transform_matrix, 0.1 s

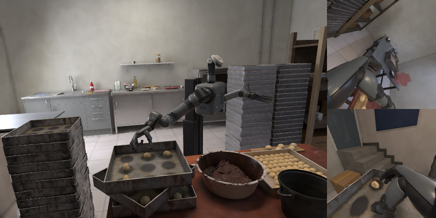R -9 -835 271, 49 -46 -74, -59 -80 10, 68, tips 17 4 124, 27 89 125, 6 89 124, -13 41 67. L 435 352 386, 87 -50 2, -47 -80 37, 96, tips 17 13 122, 29 -106 123, 6 -107 125, -18 -107 121. Base. Camera 658 -1586 722, -56 80 -23, 83 56 -4
right matrix: 0.641 -0.589 0.492 -0.009 -0.387 -0.802 -0.455 -0.835 0.663 0.102 -0.742 0.271; gripper: 0.068; thumb: 0.017 0.004 0.124; index: 0.027 0.089 0.125; middle: 0.006 0.089 0.124; ring: -0.013 0.041 0.067
left matrix: 0.167 -0.470 0.866 0.435 0.326 -0.803 -0.499 0.352 0.930 0.366 0.019 0.386; gripper: 0.096; thumb: 0.017 0.013 0.122; index: 0.029 -0.106 0.123; middle: 0.006 -0.107 0.125; ring: -0.018 -0.107 0.121
base: 0.000 0.000 0.000

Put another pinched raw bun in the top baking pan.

right matrix: 0.650 -0.548 0.527 0.038 -0.349 -0.831 -0.434 -0.808 0.676 0.098 -0.731 0.281; index: 0.028 0.089 0.124; middle: 0.006 0.088 0.125
left matrix: 0.167 -0.471 0.866 0.435 0.326 -0.803 -0.500 0.352 0.930 0.366 0.019 0.386
